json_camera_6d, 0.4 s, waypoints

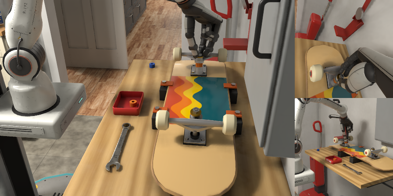R 191 -171 1147, 5 94 35, 81 -24 53, 14, tips 21 49 177, 34 83 178, 8 85 178, -14 61 80, -31 59 73. Base. Camera 573, -4 -87 -50
{"arm": {"position": [0.191, -0.171, 1.147], "rotation": [-0.578, -0.255, 0.775, 0.814, -0.238, 0.529], "gripper": 0.014, "thumb": [0.021, 0.049, 0.177], "index": [0.034, 0.083, 0.178], "middle": [0.008, 0.085, 0.178], "ring": [-0.014, 0.061, 0.080], "little": [-0.031, 0.059, 0.073]}, "base": [0.000, 0.000, 0.000]}

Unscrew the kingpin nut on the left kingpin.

{"arm": {"position": [0.190, -0.170, 1.148], "rotation": [-0.261, -0.299, 0.918, 0.964, -0.133, 0.231], "gripper": 0.020, "thumb": [0.022, 0.046, 0.177], "index": [0.033, 0.086, 0.178], "middle": [0.008, 0.087, 0.178], "ring": [-0.014, 0.059, 0.085], "little": [-0.031, 0.058, 0.076]}, "base": [0.000, 0.000, 0.000]}
